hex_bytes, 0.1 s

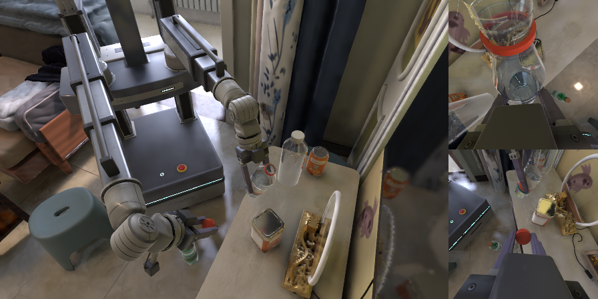R -70 607 295, 43 78 45, 74 -1 -68, 31. L 76 642 440, 19 93 -32, -89 3 -46, 54. Camera 809, -3 74 67, 100 4 0

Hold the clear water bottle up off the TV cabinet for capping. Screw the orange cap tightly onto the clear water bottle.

8507967537938DF6CCAEE7F88838287887609B0653
